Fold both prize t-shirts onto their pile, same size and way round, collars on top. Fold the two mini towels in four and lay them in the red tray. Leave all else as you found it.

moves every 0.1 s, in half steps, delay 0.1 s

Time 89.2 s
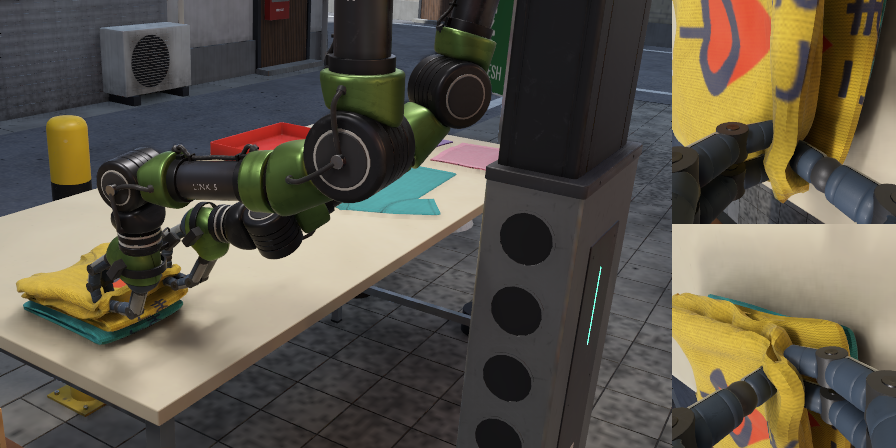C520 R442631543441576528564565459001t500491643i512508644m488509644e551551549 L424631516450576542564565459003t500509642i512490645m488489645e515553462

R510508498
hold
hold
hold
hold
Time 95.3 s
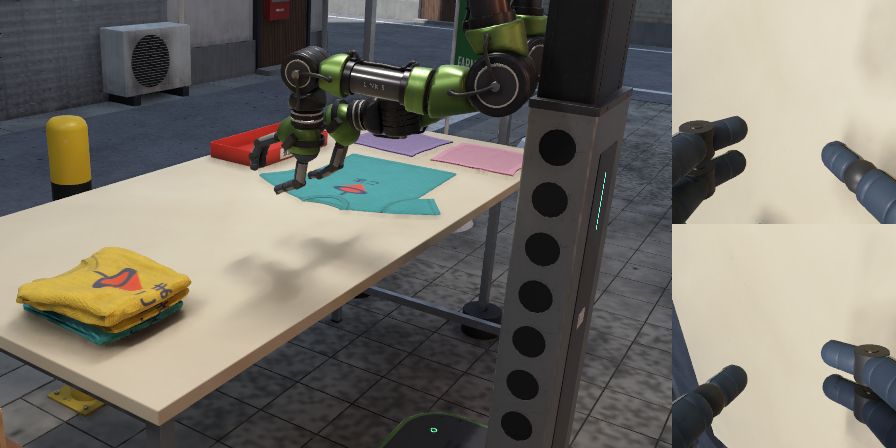C520 R496606644440576526566565461046t500469646i512531647m488531646e607553674 L480606616449576540566565461045t500532646i512470647m488470647e576548568

B518430503
B517432503
B516435503
B516438503
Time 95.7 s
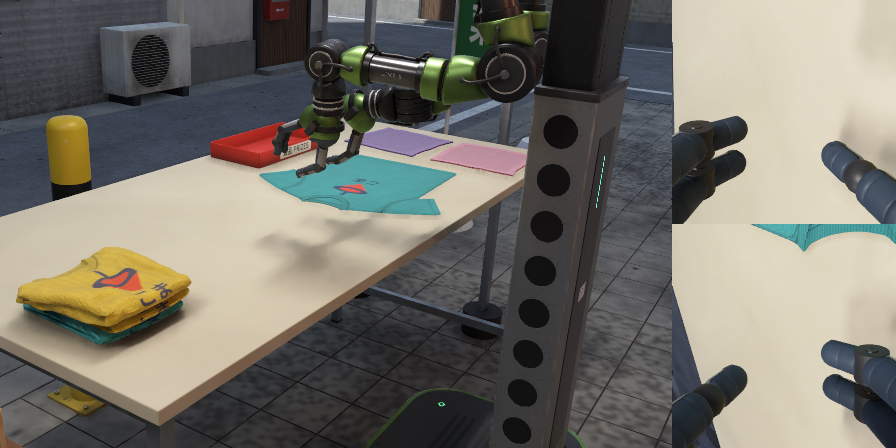C520 R504606669440576525566565461046t500469646i512531647m488531646e613553696 L487606640448576539566565462045t500532646i512470647m488470647e583548589

B515442503
B514446502
B513450502
B512455502
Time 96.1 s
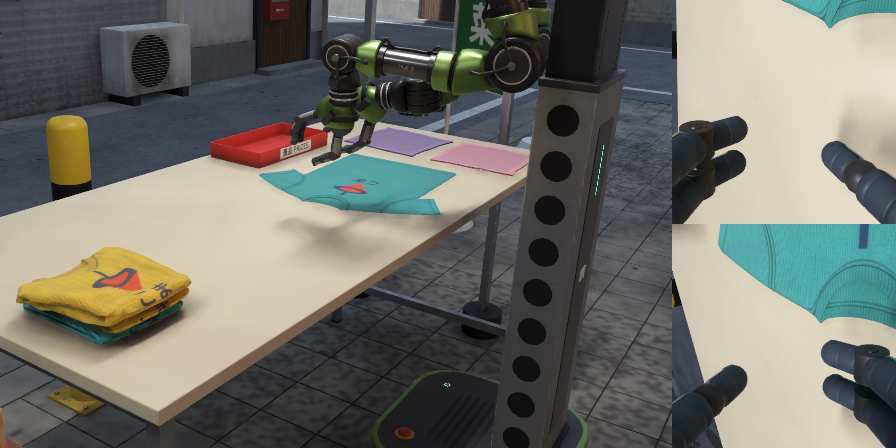C520 R511606691440576525566565462046t500469646i512531647m488531646e620553720 L494606663448576539566565462045t500532646i512470647m488470647e591548613

B510460502
B508466502
B507472502
B506477501
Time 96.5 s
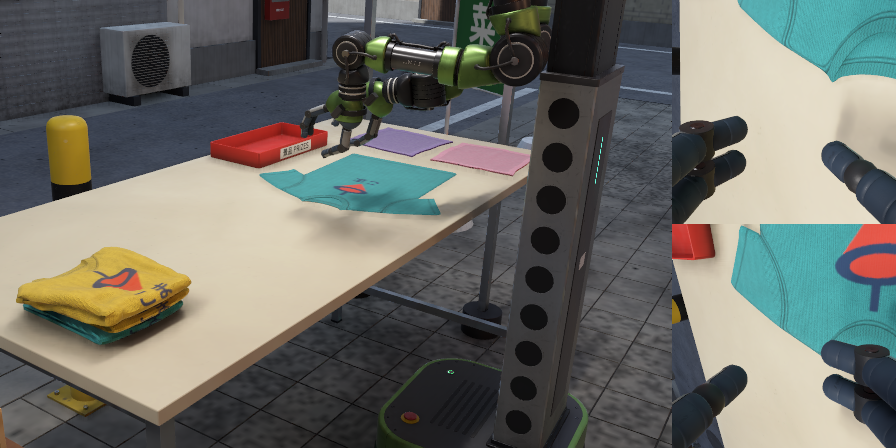C520 R515606708440576524566565462046t500469646i512531647m488531646e625553740 L499606679448576539567565463045t500532646i512470647m488470647e597548633

B504483500
B503489500
hold
hold
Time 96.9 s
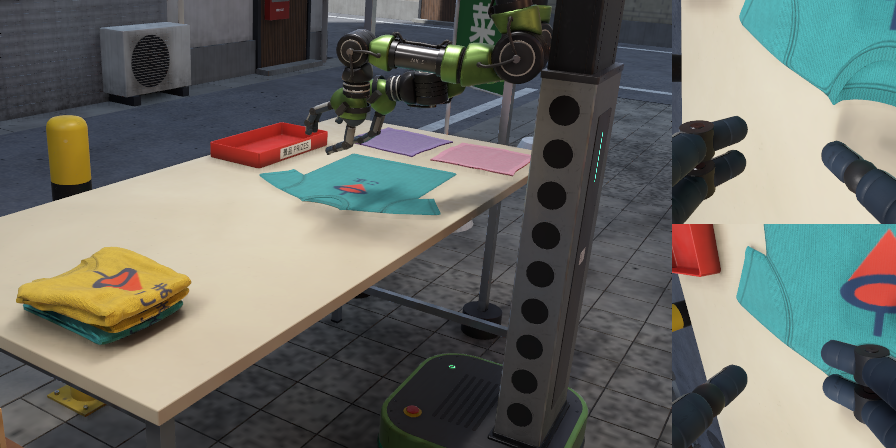C520 R517606713440576524566565462046t500469646i512531647m488531646e627553744 L501606684448576539567565463045t500532646i512470647m488470647e598548638

hold
hold
hold
hold
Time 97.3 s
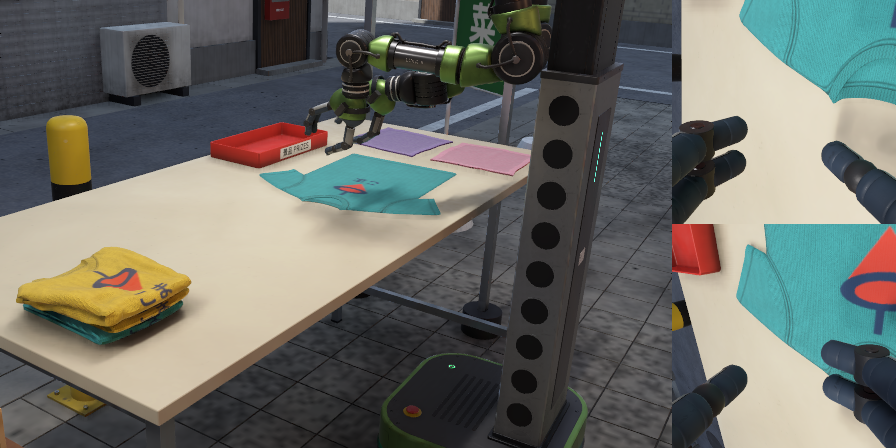C520 R516606712440576525566565463046t500469646i512531647m488531646e627553745 L500606683448576539567565463045t500532646i512470647m488470647e598548638

R508500508499496502500 L505502503500488502500
R513502511497494503500 L504504501503476503500
R518504516495492505500 L508506498505466505500
R521506518495492505500 L507508496505462505500
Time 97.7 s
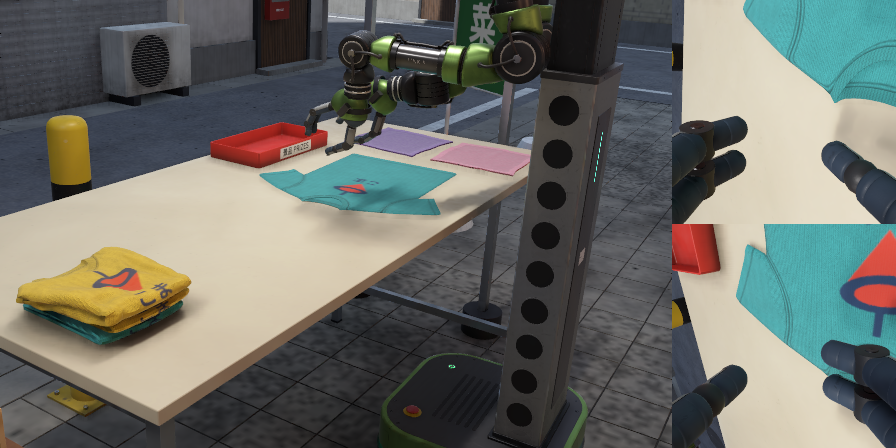C520 R518607714438576522567565463046t500469646i512531647m488531646e629553747 L501607684443575534569566471045t500532646i512470647m488470647e599548636

R523506519495490505500 L510508498507460504500
R523506521495490505500 L508508498507460504500
R523506521495490505500 L510508498507458504500
R526508523497490503500 L510508498507458503500
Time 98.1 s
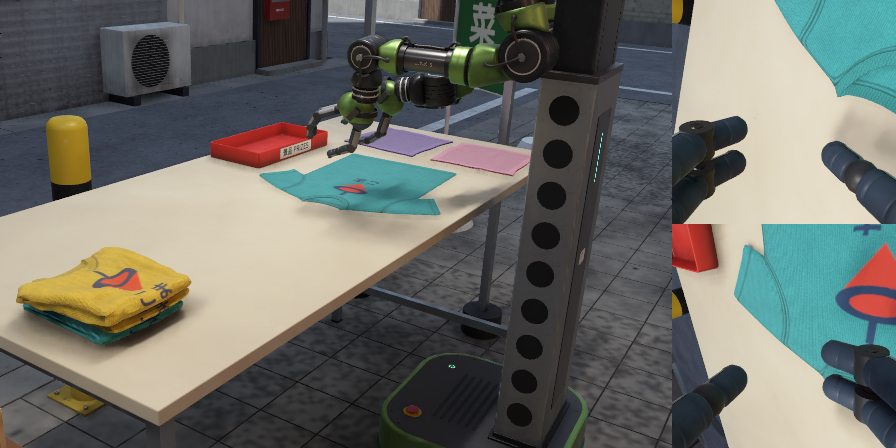C520 R521607716435574517567566465046t500469646i512531647m488531646e634553750 L502608683435572524572568488045t500532646i512470647m488470647e601547633

R528508524497488503500 L510508498509458502500
R529508526496488501500 L510508498511458502500
R531508528496488501500 L510508498511458502500
R532508530496488501500 L512508497511458502500
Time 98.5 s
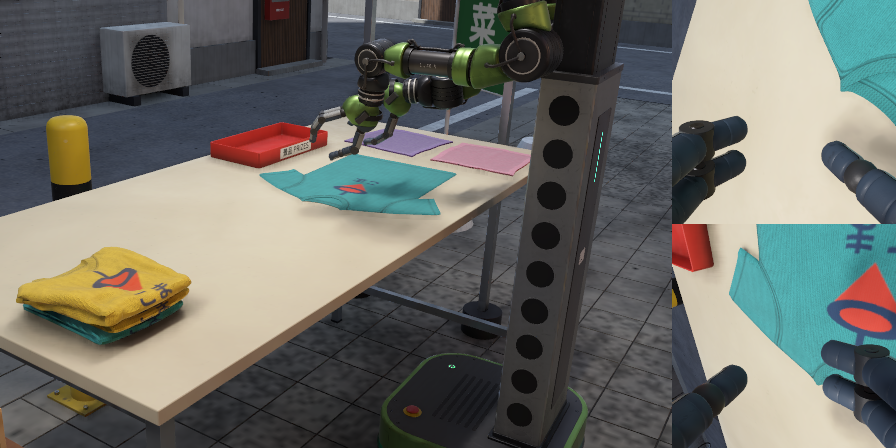C520 R526609721433574510568566468046t500469646i512531647m488531646e643551755 L503610682430570509571569512045t500532646i512470647m488470647e601546629

R534508529496486501500 L512508497511458502500
R532508530496486501500 L512510497513456501500
R534510531496488499500 L512510499515456501500
R534510531497488497500 L514508499514456499500
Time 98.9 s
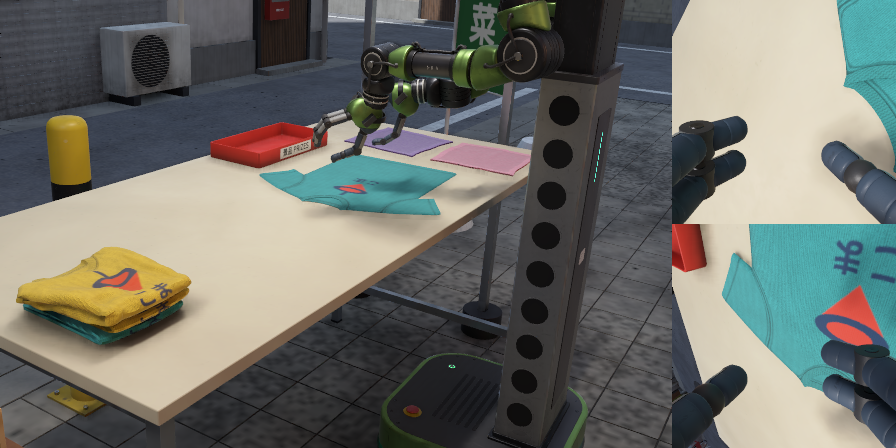C520 R531611726433574503571565472046t500469646i512531647m488531646e651549758 L505611682429570495565568534045t500532646i512470647m488470647e600545625

R534510533497488497500 L514508499514456499500
R534510533497488495500 L514508497514456499500
R537510534497490495500 L514508499516456498500
R537510534496492493500 L514508499516456498500
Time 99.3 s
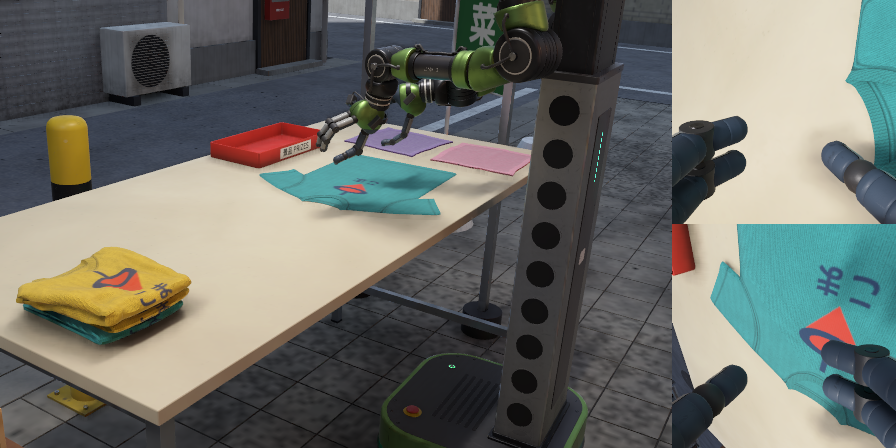C520 R537612731435576497574562476046t500469646i512531647m488531646e660546757 L507613681432571483553564555045t500532646i512470647m488470647e598545623

R536510533496492493500 L516508498518456496500
R536510533498492490500 L516508498518456496500
R537512534498494490500 L516508498519456495500
R537510534497496488500 L516508500519456495500
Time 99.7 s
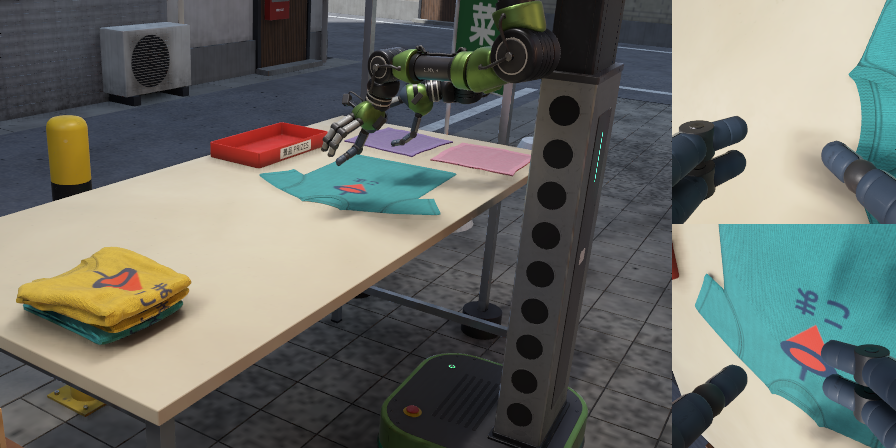C520 R543614736439579493578559478046t500469646i512531647m488531646e666544754 L509614681438574475540557571045t500532646i512470647m488470647e597546623

R537510534497498488500 L516508500519456493500
R537510534499498486500 L517508502519458493500
R537510534499498486500 L517508502519458493500
R535510535498498484500 L517508502521458493500
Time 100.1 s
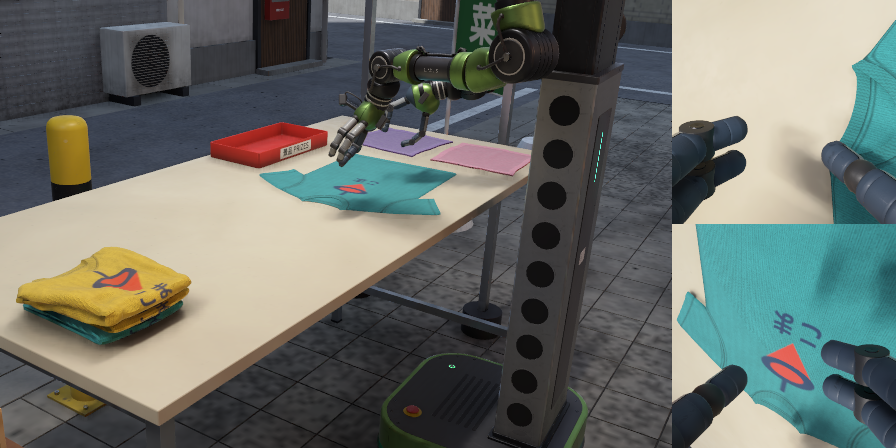C520 R550616743446583491583552479046t500469646i512531647m488531646e672541744 L513616681450580468519546587045t500532646i512470647m488470647e596546622

R534510533498500484500 L517508502520458491500
R534510533498502484500 L519508502520458491500
R534510531500502482500 L517508502520460491500
R532510531500502482500 L517508502522460491500
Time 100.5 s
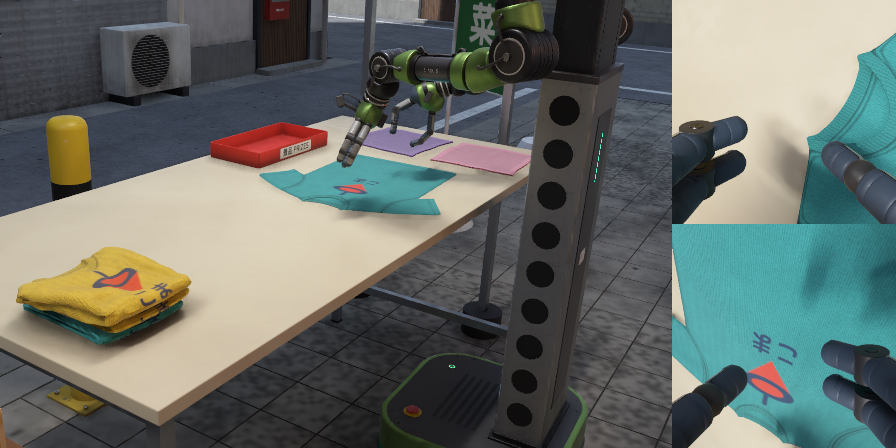C520 R556618748454588490587544478046t500469646i512531647m488531646e673540734 L516617681462586467499535594045t500532646i512470647m488470647e596546622

R530510530499504480500 L517508504522460491500
R530510530500504482500 L517508504522460491500
R527508529502504481500 L518508506522462491500
R527508529502502481500 L515508505522464491500
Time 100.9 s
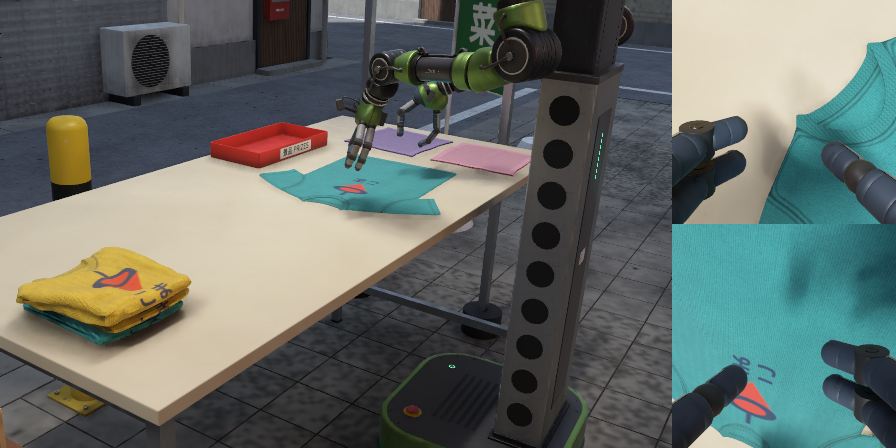C520 R560620753462592491591535476046t500469646i512531647m488531646e672540729 L519619682473592471480524595045t500532646i512470647m488470647e597545622

R524508525501502479500 L516506507522464489500
R524508525501502479500 L516506507522464489500
R522508524501502479500 L516506507524464488500
R524506523501502479500 L516508507524466488500
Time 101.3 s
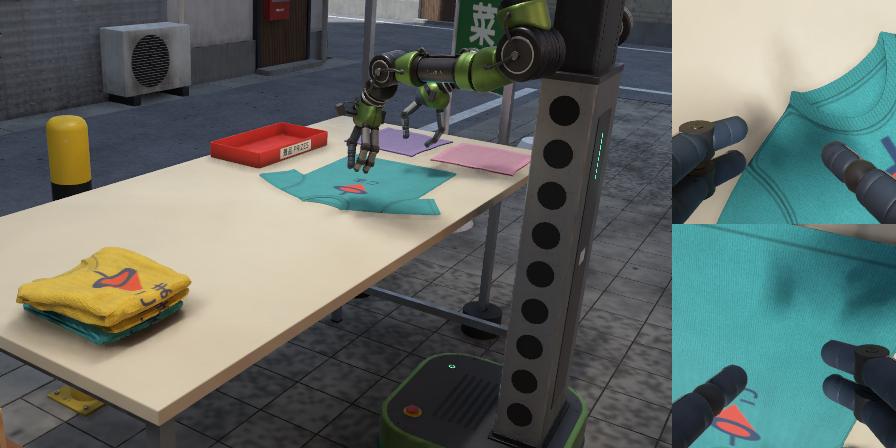C520 R565621757473596492594524476046t500469646i512531647m488531646e670540725 L522620683484596479462514591045t500532646i512470647m488470647e599545622

R522506522502502481500 L516508507522468489500
R521506520502502481500 L514508507522468489500
R519506518504502481500 L514508507522468489500
R516504517503502479500 L514508507522468489500
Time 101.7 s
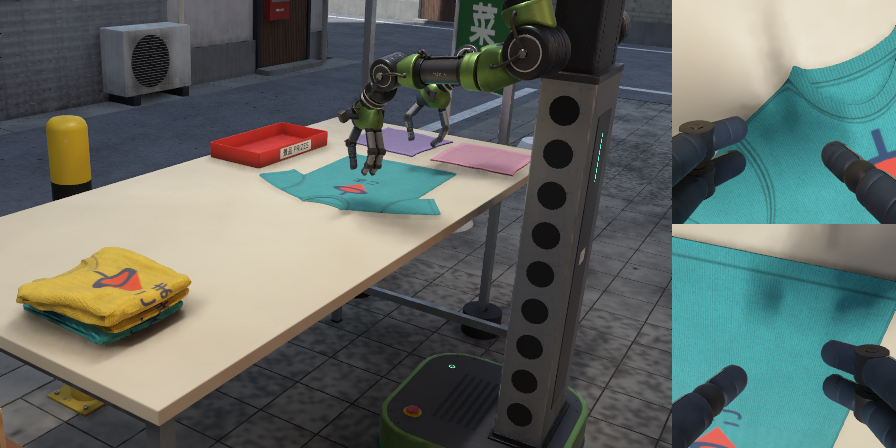C520 R569622761484598493596514475046t500469646i512531647m488531646e667541723 L525622685494599490445505583045t500532646i512470647m488470647e602544622

R514504515503502479500 L514508507522470489500
R514504515504502481500 L514506507522472489500
R511504510503502487500 L509504504
L505502503507490496500
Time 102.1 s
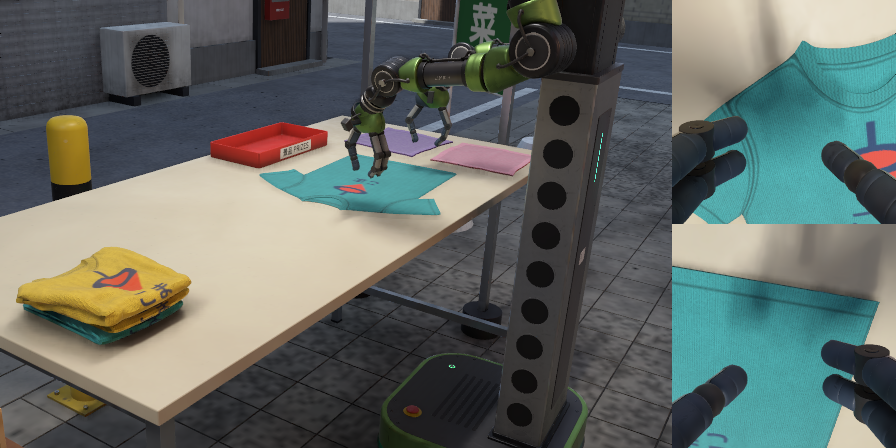C520 R572623763496600495596503474046t500469646i512531647m488531646e665542725 L527623686502600502431499573045t500532646i512470647m488470647e605543623

hold
L500500500
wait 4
R498500500 L498502499
hold
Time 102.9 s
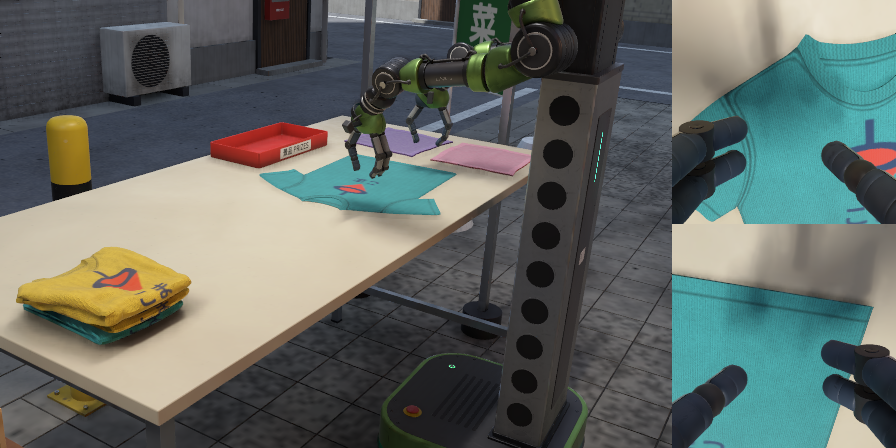C520 R572623764497600496596501473046t500469646i512531647m488531646e664543725 L527623686502600504430499571045t500532646i512470647m488470647e605543623

R498500499
hold
hold
R500500500
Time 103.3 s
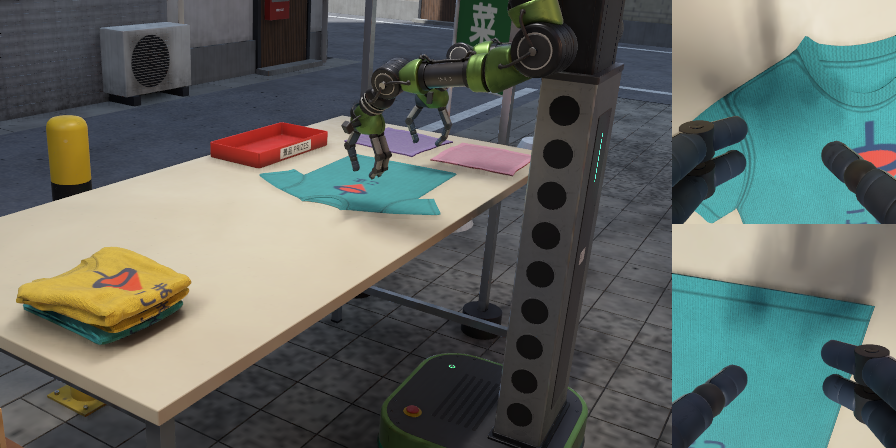C520 R572623764497600496596501473046t500469646i512531647m488531646e664543726 L527623686502600504430499571045t500532646i512470647m488470647e605543624

hold
R500508502 L500506500
R500520502 L500520500
R502538501 L502538500502498500500
R502552501 L501552498
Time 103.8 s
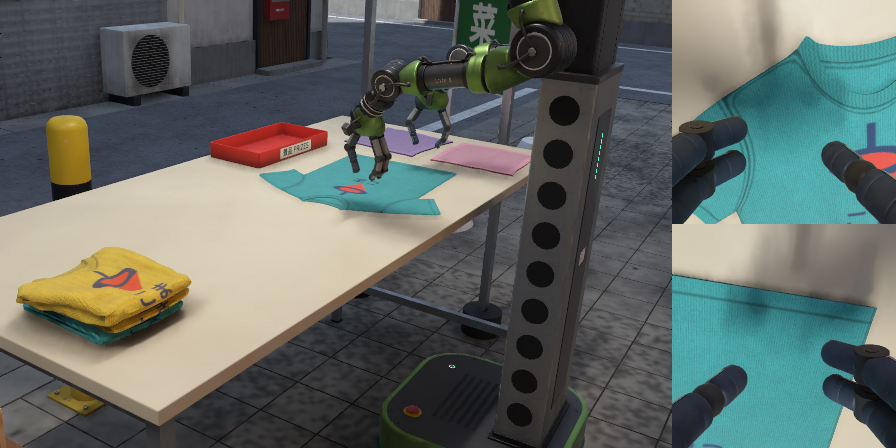C520 R572626764497600496596501473046t500469646i512531647m488531646e663543726 L527626686502600504430499571045t500532646i512470647m488470647e605543624

R504562501500502500500 L503562495
R504564501 L503564495500498500500
R504562501 L503562497
R504554501 L503554497500498500500
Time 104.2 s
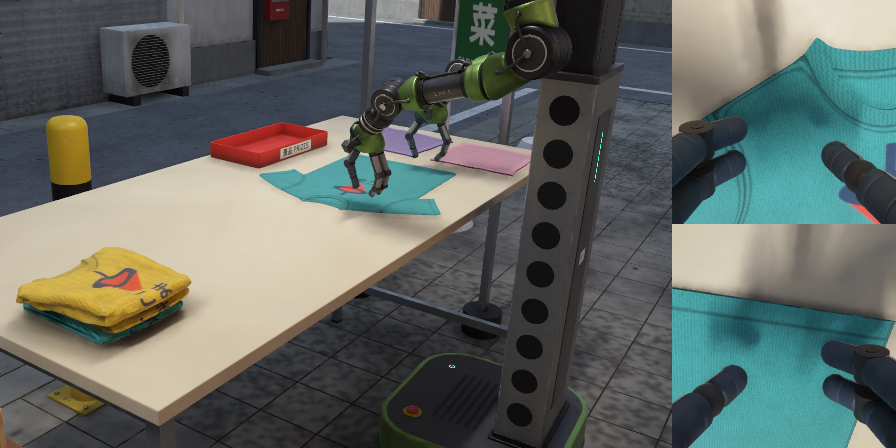C520 R572635764497600495596501472046t500469646i512531647m488531646e661544726 L528635686503600505429499570045t500532646i512470647m488470647e603544626

R502540501 L503540497
L501522498
hold
R502502500
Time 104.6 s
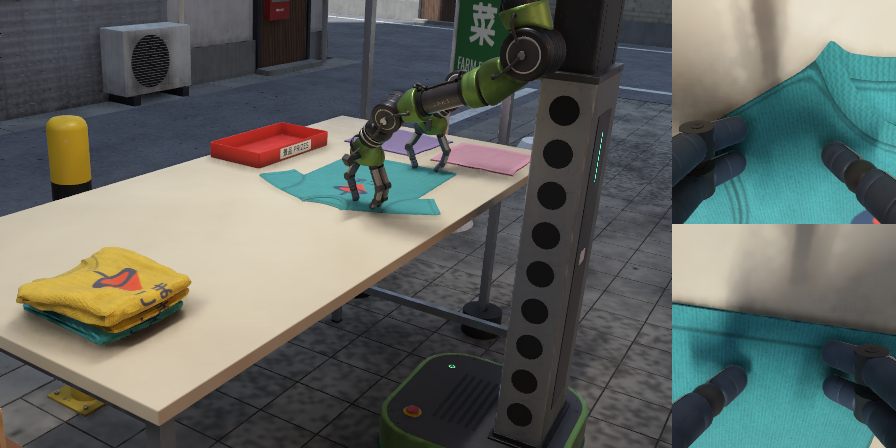C520 R573642764497600496596501472046t500469646i512531647m488531646e659546727 L528642685503600505428499570045t500532646i512470647m488470647e601545627

L500500500
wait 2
R500502500 L500502500
L500504500
R500504500 L500506500
L500506500
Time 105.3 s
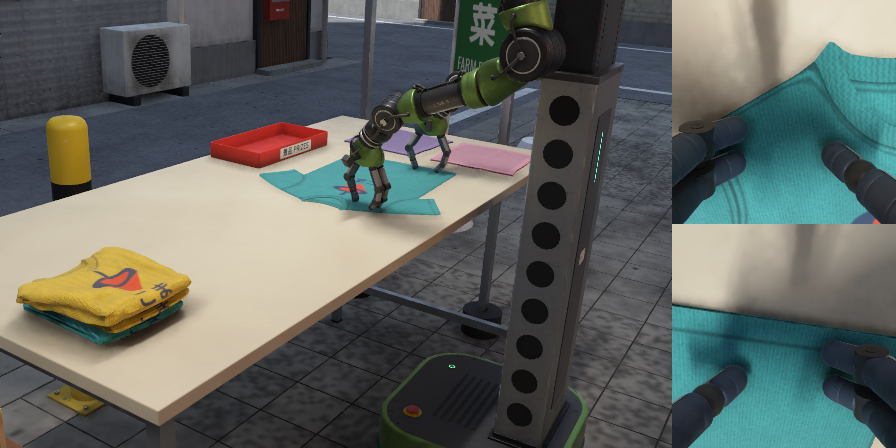C520 R573642764497600496596501472046t500469646i512531647m488531646e659546727 L528642685503600505428499570045t500532646i512470647m488470647e601545627

L502508500
R500502500 L502508500
R500504498 L502508500
Rt500502500i500497500m500497500 Lt500497500i500502500m500503500
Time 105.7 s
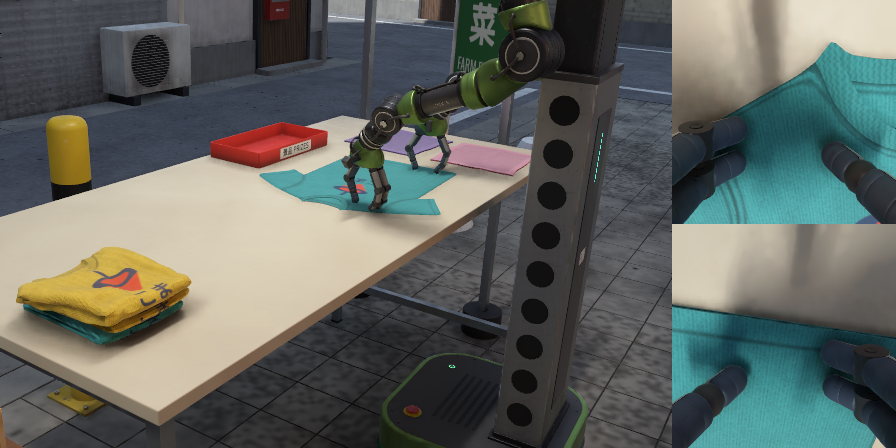C520 R573643764497600496596501472045t500469646i512531647m488531646e658546727 L528643685503600505428499570045t500532646i512470646m488470647e601546628

Rt500507498i500495499m500496499 L502504500t500493498i500504499m500505499
R498504500t500513496i500490498m500491498 Lt500486496i500510498m500510498
Rt500516495i500488497m500489497 L500504500t500483495i500513498m500513497
Rt500510498i500492499m500492499 Lt500489497i500510499m500510498
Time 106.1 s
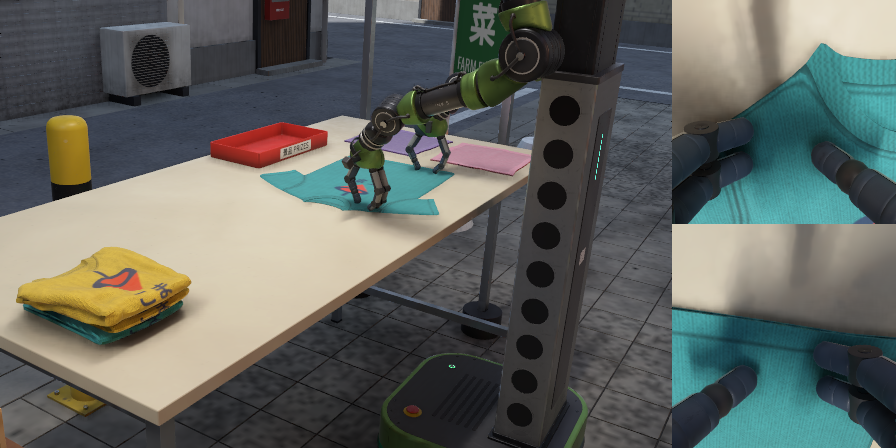C520 R573643764497600496596501472026t500480642i512522645m488523645e658546728 L528643685503600504428499570025t500520642i512478644m488478645e601546628

Rt500503500i500497500m500497500 L500502502t500496500i500505500m500505500
R500502500t500498502i500500501m500500501 L502504501t500501502i500501501m500501501
Rt500497502m500500501 Lt500503503i500499502
Rt500497502i500501501m500501501 Lt500503502i500498502m500499501
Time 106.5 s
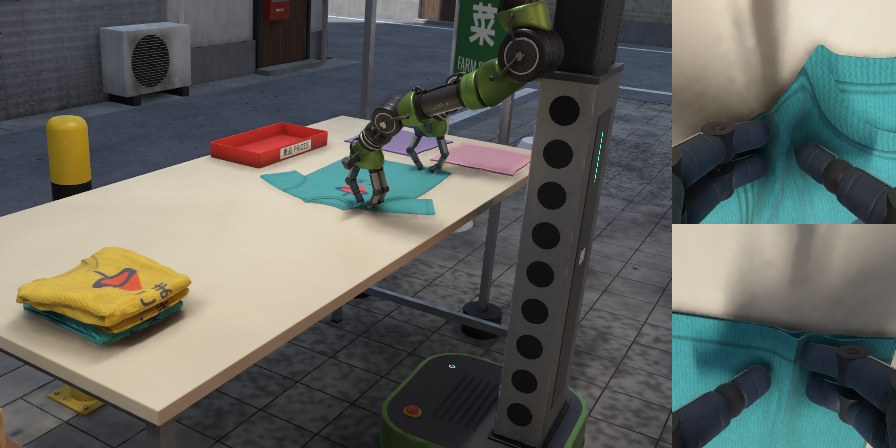C520 R573643764497600496596501472020t500483643i512519644m488520645e658546728 L528644685503600505428499570016t500516643i512483644m488483644e600546628

R500504500t500497502i500502502 L500504500
Rm500502501 Lt500502501
Rt500498501 L500506500t500502501i500497502m500498501
Lt500502501
Rt500497501i500503502m500502501 Lt500503501i500496502m500497501
Rt500495501i500505502m500504501 Lt500506501i500494502m500494501
Rt500493501i500507502m500505501 L502504500t500508501i500492502m500493501
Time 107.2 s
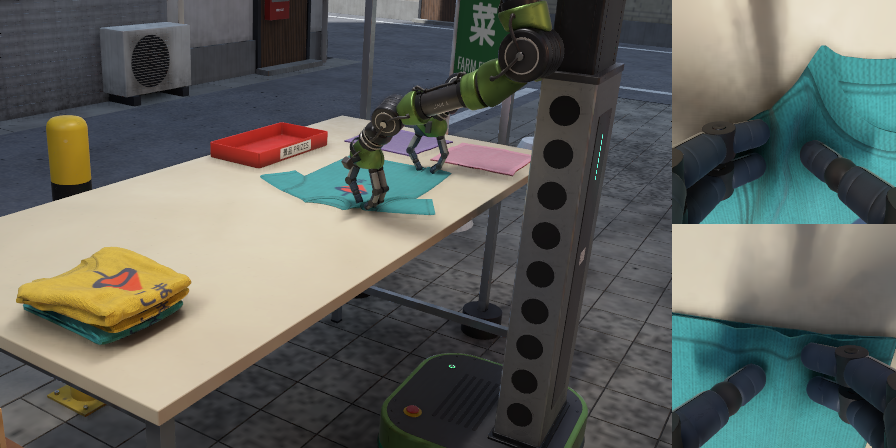C520 R573643764497600496596502472024t500480645i512519645m488521646e658546728 L528643685502600505428499570019t500519644i512483645m488482645e600546628

R501504498 Li500491502m500493501
R501504498t500495501i500508502m500504501 Lt500506501i500491502m500494501
Rt500496501i500508502m500504501 Lt500505501i500491502m500494502
R502504500i500509502m500504501 Li500491502
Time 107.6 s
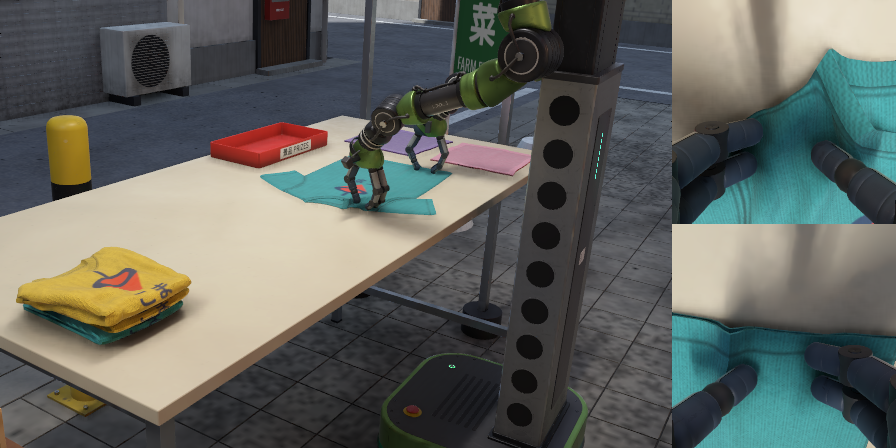C520 R572643764497600496596502472031t500475645i512521646m488524646e658546728 L528643686502600505428498570031t500526645i512478645m488476646e600546628

Rt500499500i500504501m500501500 Lt500499500i500497502m500500501
Rt500504499i500499501m500498500 Lt500494498i500503500m500503499
Rt500508498i500495500m500494499 Lt500486496i500509498m500509498
Rt500511497i500493499m500492498 Lt500482493i500513496m500513496
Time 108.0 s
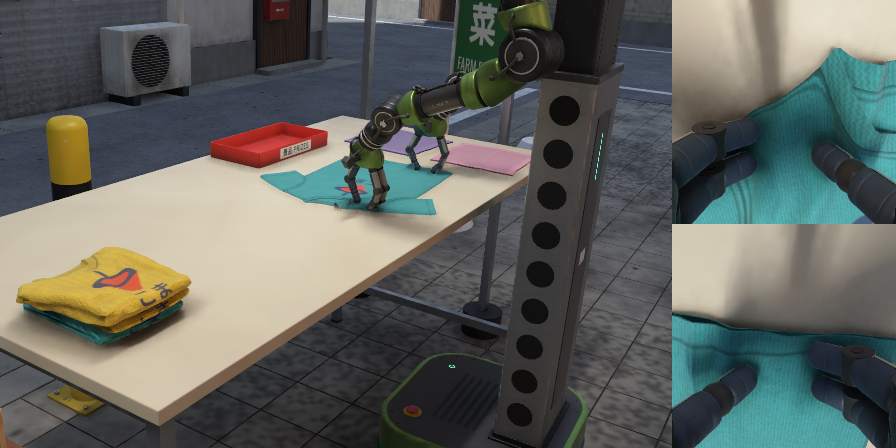C520 R573643764497600496596501472030t500476645i512522646m488523646e658546728 L528643685503600504428499570029t500524645i512478645m488477646e600546628

Rt500511496i500491498m500491498 L500504500t500483494i500513496m500513496
Rt500512496i500490498m500490498 Li500510498m500510497
R500502500500502500500t500506498i500494499m500494499 Lt500497500i500505500m500504500
R500502498t500501501i500499501m500498500 L500502500t500502503i500500502m500500502
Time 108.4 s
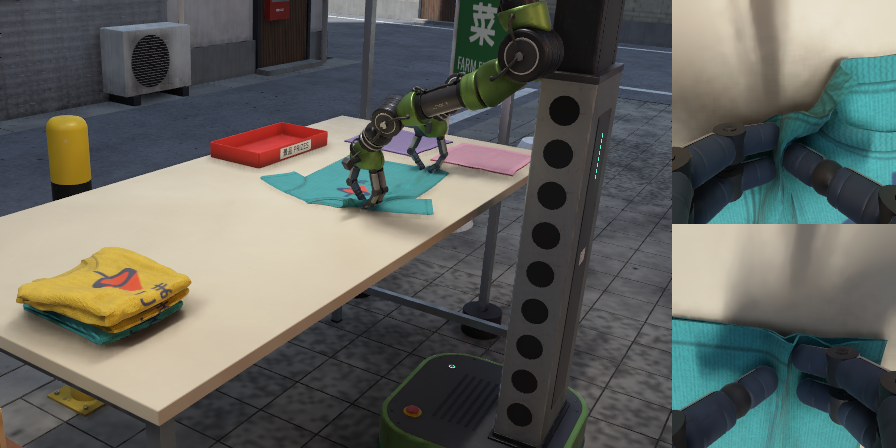C520 R573644764497600496596501472006t500489641i512512644m488513644e658546728 L528644685503600505428499570001t500508639i512490642m488489642e600546628

R500504498t500497502m500501501 L500504500t500503503i500498502m500498502
Rt500496503i500502502m500502502 L500508500t500504503m500498502
Ri500503502m500503502 Lt500504502i500497502m500497502
Rt500497502 L502506500t500504502
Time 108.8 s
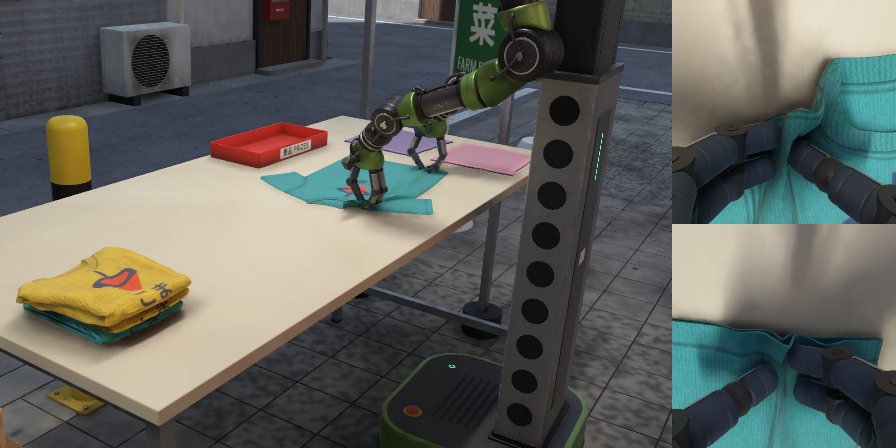C520 R573644764497600496596502472008t500487643i512511644m488513645e658546728 L528644685502600505428498570005t500511643i512490643m488489644e600546628

hold
R500506500t500497501i500504502m500503501 L502506500t500504502i500496503m500496502
Rt500497501m500502501 Lt500504502i500495503
R502506500t500497502i500505503m500503502 L502506500t500505502i500494503m500495502
Rt500500502i500502503m500500502 L502506500t500501502i500497503m500498502
R502504500t500505498i500499500m500497499 Lt500497499i500500501m500501500
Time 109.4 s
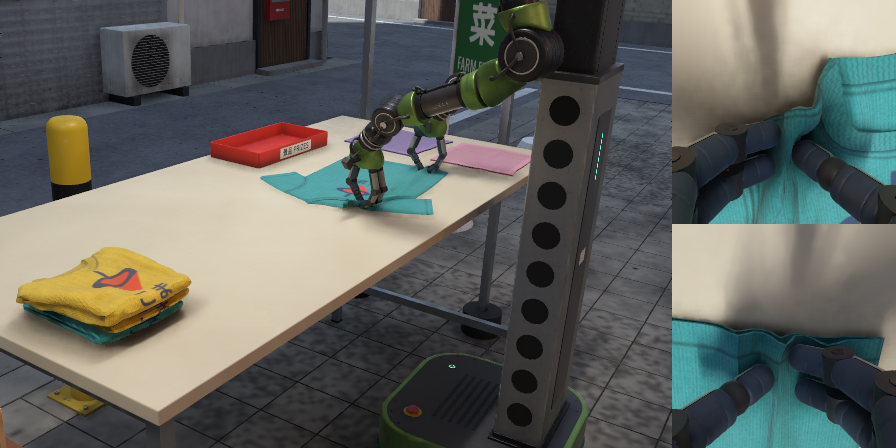C520 R572643764497600496596502472011t500485644i512512645m488514646e658546728 L528644686502600505428498570008t500514644i512489645m488488645e600546628

Rt500514494i500491497m500489496 Lt500489496i500506498m500507498
Rt500515493i500490496m500488495 L502506500t500485493i500510496m500511496
Rt500512495i500491497m500490496 Lt500487494i500509497m500510496
Rt500512494i500491496m500490496 Lt500486493i500511496m500512496
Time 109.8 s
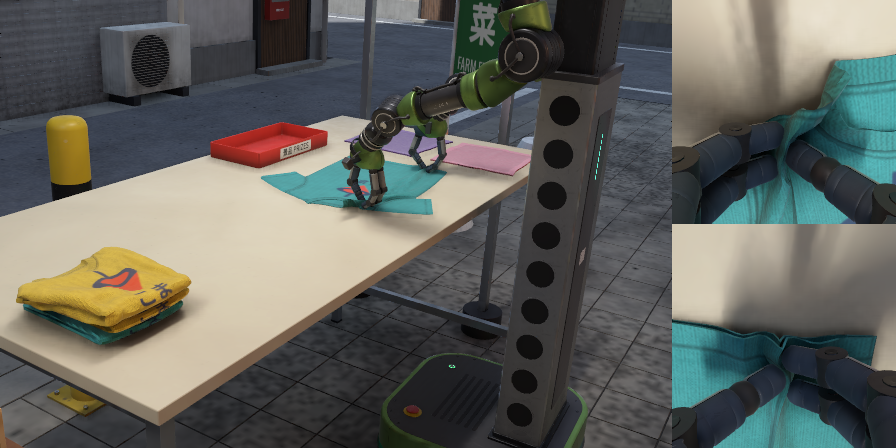C520 R573644764497600496596501472000t500493642i512507644m488508644e658546728 L528644685503600505428499570000t500509643i512492644m488491644e600546628

R500504498t500511495i500491497 Lt500485493
Ri500492497 Lm500511495
Rt500510496m500492497 L502506500
R500504500t500509496i500493498 Lt500486493m500511496
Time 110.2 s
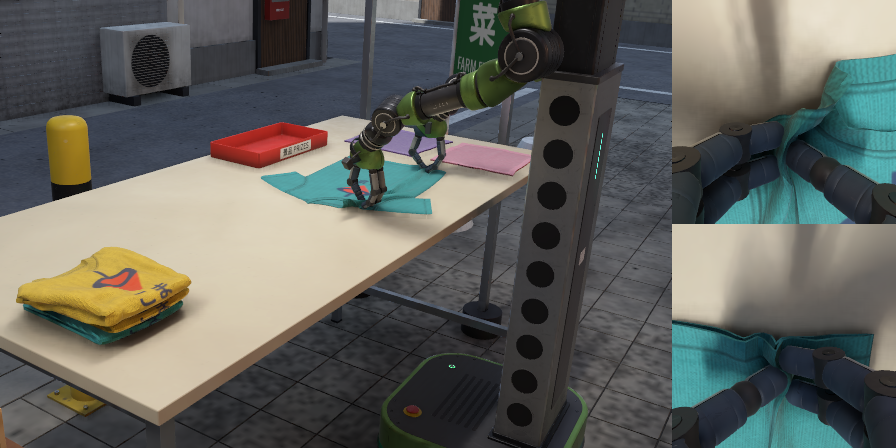C520 R573644764497600496596501472000t500493642i512506644m488507644e658546728 L528644685503600505428499570000t500509643i512492644m488492644e600546628

Ri500494498 Lm500510496
R500506500t500508497m500493498 Li500510496
Rt500510496i500493498m500491497 Li500511496
Rt500514493i500490496m500488495 Lt500485492i500512495m500512495
R500504500i500489495
Rt500515492m500487494 Lt500484492
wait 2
R500490500 L500490500
R498474500500498498500 L498474500
